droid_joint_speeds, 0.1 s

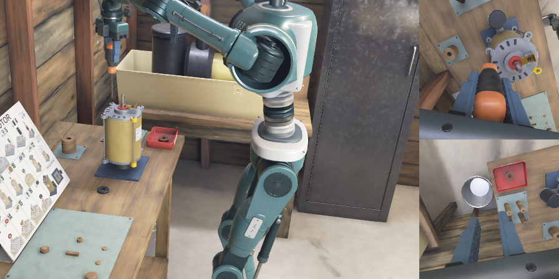R joints 117 71 -102 118 104 -98 47, 374 -311 384, 0 -1 -100, 0 100 -1, 25. L joints 113 -7 -117 53 126 -83 106, 531 -52 373, 0 1 -100, -81 59 1, 29. Torso joints 484. Base. Camera 61 1607 921, 7 -90 -43, -99 -11 7

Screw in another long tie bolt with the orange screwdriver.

[0.00, 0.00, 0.00, 0.00, 0.00, 0.00, -0.01, 0.78, -0.06, 0.00, 0.00, 0.01, -0.04, 0.04, 0.10, 0.99, 0.000, 0.000, 0.000, 0.00]
